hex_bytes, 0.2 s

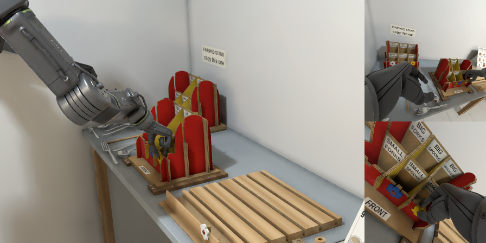R -95 542 1375, 2 100 -5, 91 0 42, 4, tips 13 27 104, 13 49 105, 6 38 53, -8 36 47, -18 35 43. L -358 389 1704, 31 60 -74, -91 -4 -42, 14, tips 13 -21 104, 13 -58 105, 6 -36 62, -8 -34 55, -18 -33 50. Base. Camera 612, -2 31 95, 100 6 0

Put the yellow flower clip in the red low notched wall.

7FE8018337F380C802FFF800800800800800800800800800800800800800800800800800800800800800D36800800800800800800800800800800800800800800800800800800
